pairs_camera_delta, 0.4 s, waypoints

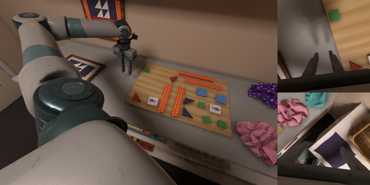R 540 290 157, 0 64 77, 32 73 -61, 128. L -77 -132 776, 0 64 77, 84 42 -34, 40. Base. Head 52 50. Camera 582, 0 -64 -77

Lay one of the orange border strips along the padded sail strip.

R: position x=+0 y=+0 z=+0 rotation rx=+0.1 ry=+0.0 rz=+0.0 | L: position x=+135 y=+82 z=-67 rotation rx=-0.3 ry=-2.1 rz=-3.0 | base forward=+0 left=+0 turn_left=+0.0 | head pan=-0.1 tilt=+0.0
